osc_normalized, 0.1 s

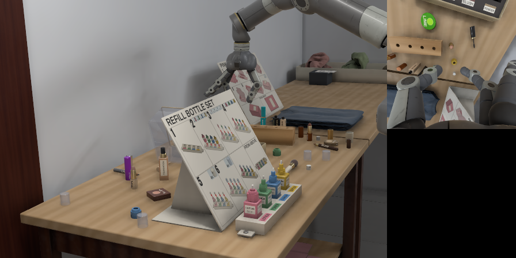R 722 -271 165, 3 1 -100, 99 17 3, 42, tips 0 -34 176, 30 124 158, 0 32 178, -30 123 159. Base. Camera -64 1630 543, 45 -86 -24, -89 -46 -3

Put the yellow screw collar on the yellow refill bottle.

[0.038, -0.057, -0.122, 0.004, 0.000, -0.035, 0.45, 0.000, 0.000, 0.000, 0.000, 0.000, 0.000, 0.000, 0.000, 0.000, 0.000, 0.000, 0.000, 0.000, 0.000, 0.000]
